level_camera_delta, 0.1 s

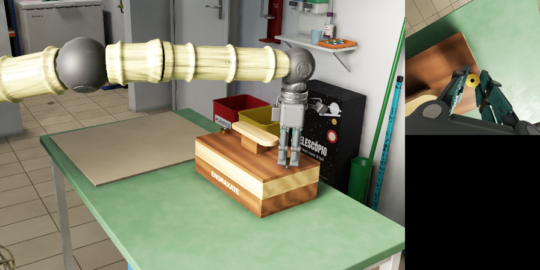R 217 490 1079, -1 100 -1, -18 -1 -98, 25. Camera 633, 0 37 93, 100 0 0

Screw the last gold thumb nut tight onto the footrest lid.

R500506501500500500490
